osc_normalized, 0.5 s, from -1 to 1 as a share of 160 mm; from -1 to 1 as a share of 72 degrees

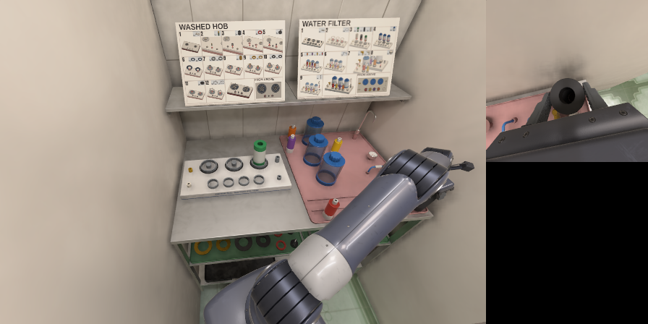R 126 -762 117, -17 -55 -82, -96 29 0, 62. Base. Camera 14 116 738, 65 -30 -70, -43 -90 0

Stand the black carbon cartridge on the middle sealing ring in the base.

[-0.007, 0.003, 0.077, 0.000, 0.000, 0.000, 0.14, 0.000, 0.000, 0.000]
